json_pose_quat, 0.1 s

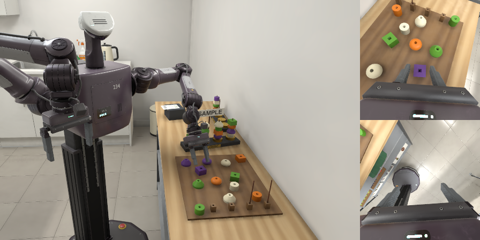R 332 -294 318, 0 0 -100, 0 -100 0, 110. L 434 251 70, 52 -25 -82, -44 -90 0, 51. Base. Camera 994 -640 702, -57 73 -38, 78 62 3
{"right": {"position": [0.332, -0.294, 0.318], "rotation": [0.001, -1.000, 0.000, 0.001], "gripper": 0.110}, "left": {"position": [0.434, 0.251, 0.070], "rotation": [0.067, 0.929, -0.213, 0.294], "gripper": 0.051}, "base": [0.000, 0.000, 0.000]}

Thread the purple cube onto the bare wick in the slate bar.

{"right": {"position": [0.331, -0.294, 0.318]}, "left": {"position": [0.433, 0.251, 0.051], "rotation": [0.067, 0.930, -0.211, 0.293]}}
